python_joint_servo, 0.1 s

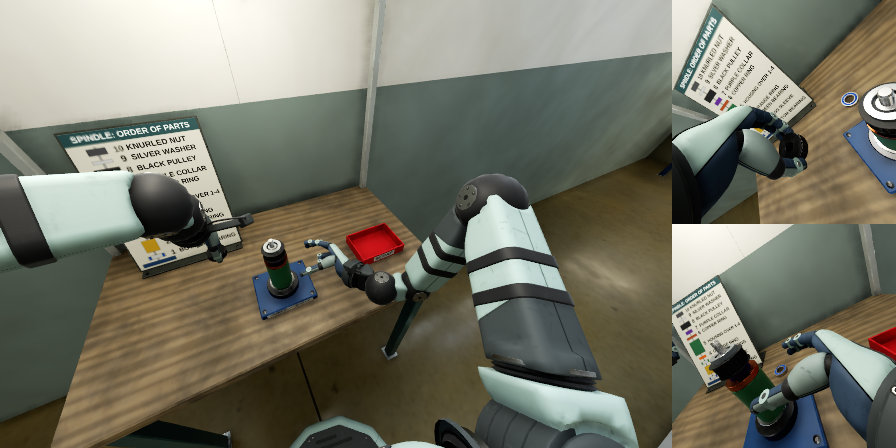R joints 116 22 9 125 -69 41 -12, 498 -40 147, 27 94 -20, 96 -27 -1, 80, tips 13 -7 104, 20 86 105, 5 86 105, -8 34 55. L joints 148 19 49 112 63 -8 12, 507 151 225, 0 0 -100, -94 -33 0, 33, tips 12 -14 105, 20 -59 105, 5 -60 105, -8 -36 47. Torso joints 715. Base. Camera 134 -21 603, 70 -19 -69, -26 -97 0
right.servo_j([2.018, 0.376, 0.150, 2.184, -1.199, 0.720, -0.201])
right.gripper.move(0.080)
right.move_thumb(0.013, -0.007, 0.104)
right.move_index(0.020, 0.086, 0.105)
right.move_middle(0.005, 0.086, 0.105)
right.move_ring(-0.008, 0.034, 0.055)
left.servo_j([2.583, 0.332, 0.850, 1.951, 1.101, -0.135, 0.207])
left.gripper.move(0.033)
left.move_thumb(0.012, -0.014, 0.105)
left.move_index(0.020, -0.059, 0.105)
left.move_middle(0.005, -0.060, 0.105)
left.move_ring(-0.008, -0.036, 0.047)
torso.move(0.715)
base.move(0.000, 0.000, 0.000)

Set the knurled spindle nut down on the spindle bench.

right.move_ring(-0.008, 0.034, 0.056)
left.servo_j([2.536, 0.464, 0.782, 2.060, 0.973, 0.025, 0.035])
left.gripper.move(0.018)
left.move_thumb(0.013, -0.030, 0.102)
left.move_index(0.019, -0.050, 0.103)
left.move_middle(0.005, -0.051, 0.102)
left.move_ring(-0.008, -0.035, 0.048)
